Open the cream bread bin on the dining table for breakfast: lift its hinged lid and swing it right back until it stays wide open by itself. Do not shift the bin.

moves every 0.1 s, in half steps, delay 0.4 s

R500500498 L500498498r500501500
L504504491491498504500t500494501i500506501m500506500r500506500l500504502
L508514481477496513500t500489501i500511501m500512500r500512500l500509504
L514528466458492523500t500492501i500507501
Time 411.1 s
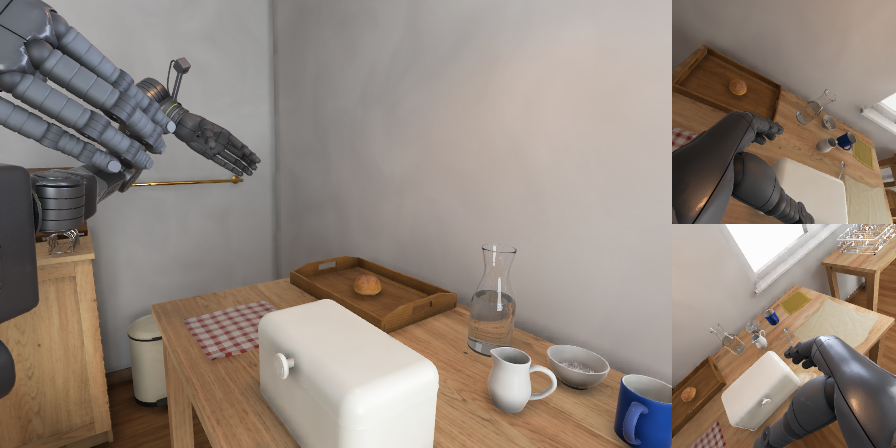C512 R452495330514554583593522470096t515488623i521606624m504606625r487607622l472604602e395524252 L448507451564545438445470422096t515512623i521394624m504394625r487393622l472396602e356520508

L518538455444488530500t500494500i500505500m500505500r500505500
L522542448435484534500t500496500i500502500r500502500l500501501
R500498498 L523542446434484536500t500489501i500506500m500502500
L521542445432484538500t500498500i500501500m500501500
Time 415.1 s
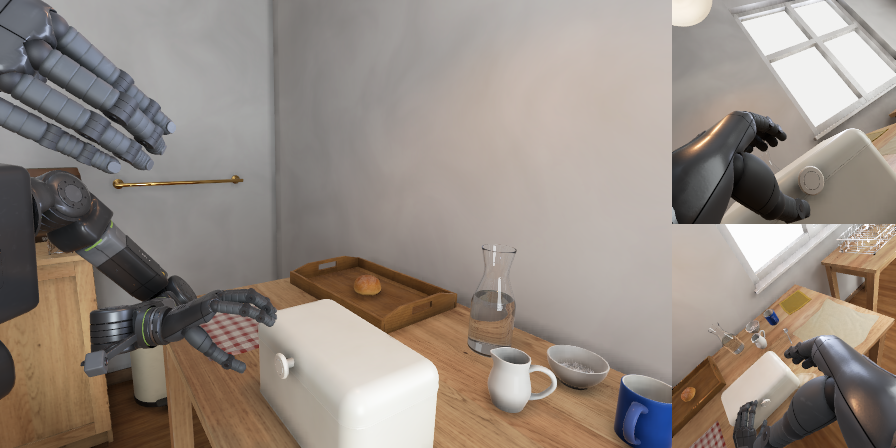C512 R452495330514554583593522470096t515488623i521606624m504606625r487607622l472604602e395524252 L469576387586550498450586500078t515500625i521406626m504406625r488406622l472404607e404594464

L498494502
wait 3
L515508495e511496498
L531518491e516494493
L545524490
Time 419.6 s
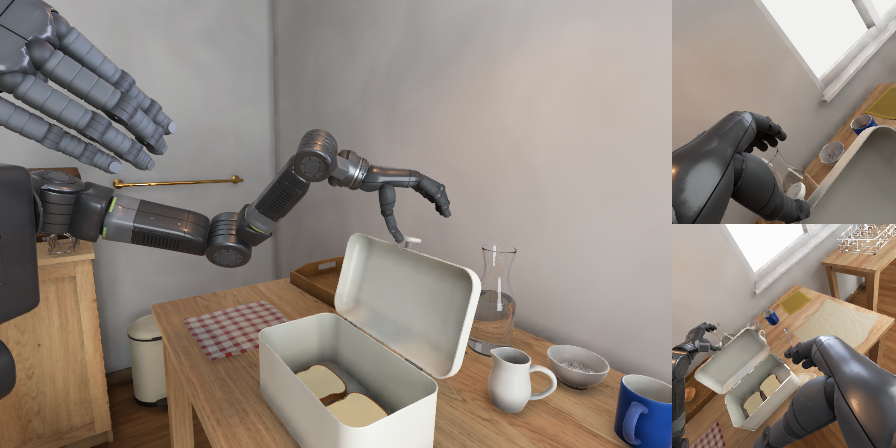C512 R452495330514554583593522470096t515488623i521606624m504606625r487607622l472604602e395524252 L539535419550586505414550492079t515500624i521406626m504406625r488406622l472404607e443553454

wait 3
L481486492t500506500i500494500m500494500r500494500l500496498
L461470483t500510499i500490499m500489500r500492500l500492496e501492504
L436454473m500491500r500492500e501490506
L418448471r500495500e503486505
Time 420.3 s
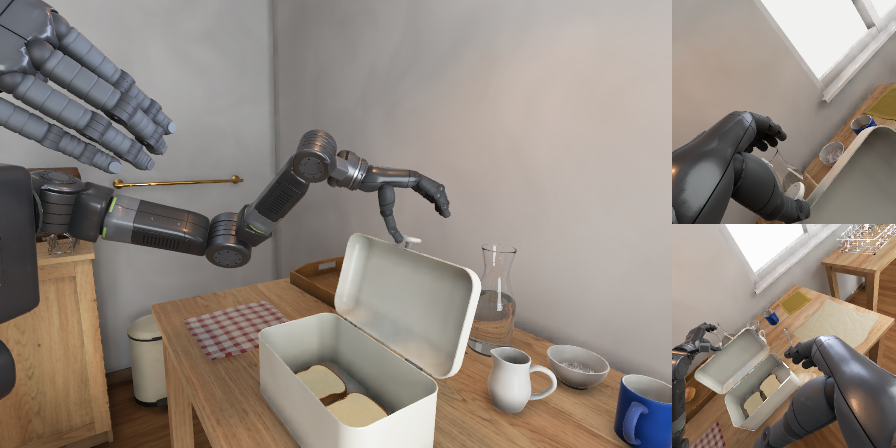C512 R452495330514554583593522470096t515488623i521606624m504606625r487607622l472604602e395524252 L538535419550586505414551492079t515500624i521406626m504406625r488406622l472404607e443553454

L408446473r500497500
L405450476i500499500
L408456481
L411460484
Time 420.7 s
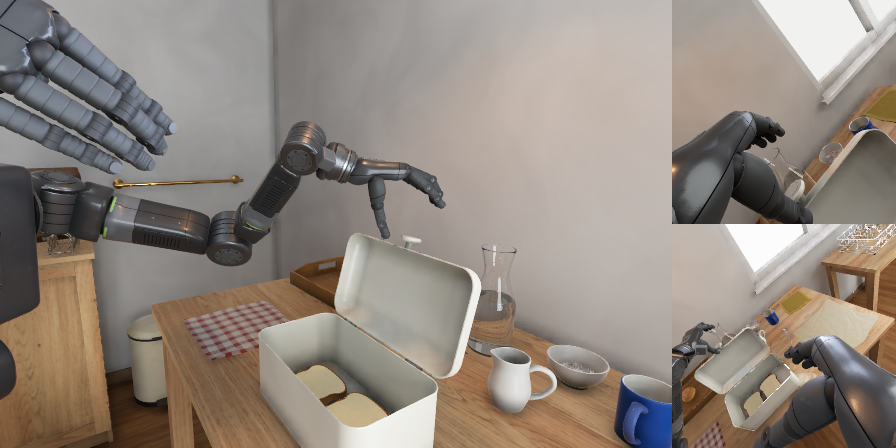C512 R453495330514554583593522470096t515488623i521606624m504606625r487607622l472604602e395524252 L532530416551586505414551492096t515509624i521397625m504397625r487398622l472398603e443552454

L425466487
L445476492
L470488495
L488494499
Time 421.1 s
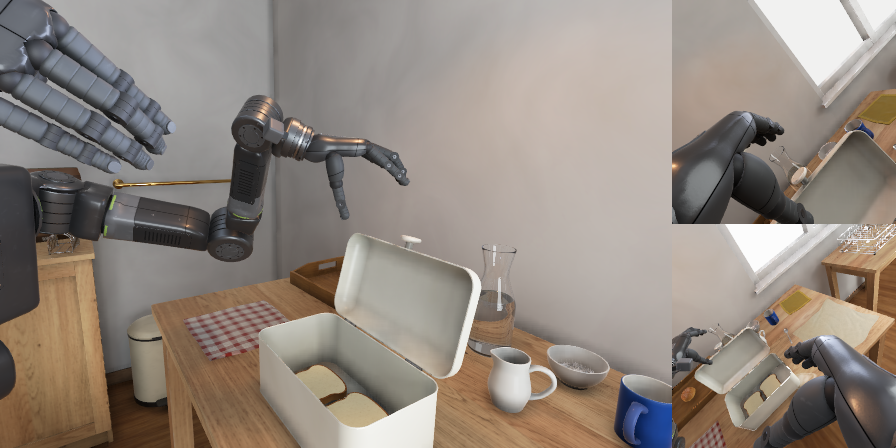C512 R452495330514554583593522470096t515488623i521606624m504606625r487607622l472604602e395524252 L514521411551586505414551492096t515510623i521395625m504396625r487395622l472397603e444550455

hold
hold
hold
hold
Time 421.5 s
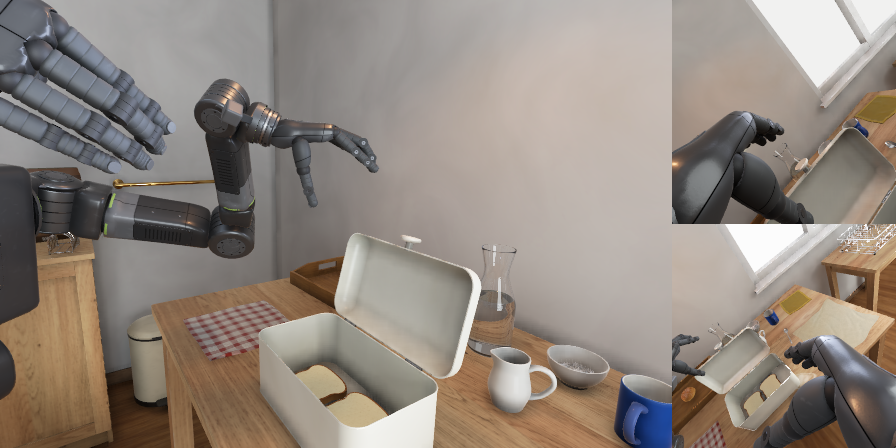C512 R452495330514554583593522470096t515488623i521606624m504606625r487607622l472604602e395524252 L502516409551586505414551492096t515510623i521396625m504396625r487395622l472397603e445547454

hold
hold
hold
hold
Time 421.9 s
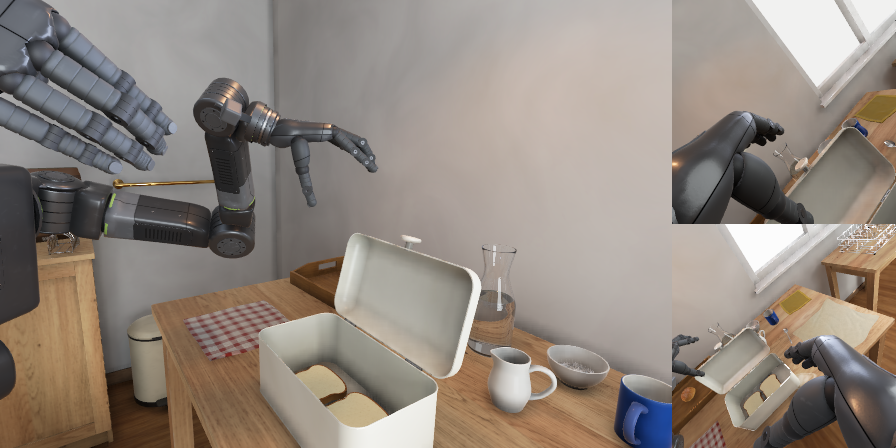C512 R452495330514554583593522470096t515488623i521606624m504606625r487607622l472604602e395524252 L502516409550586505414551492096t515510623i521396625m504396625r487395622l472397603e445547454

hold
hold
hold
hold
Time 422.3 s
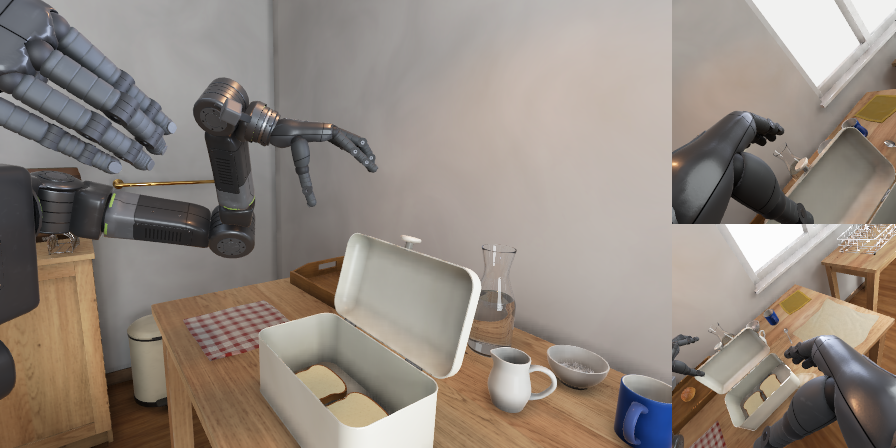C512 R452495330514554583593522470096t515488623i521606624m504606625r487607622l472604602e395524252 L502516409550586505414551492096t515510623i521396625m504396625r487395622l472397603e445547454

done
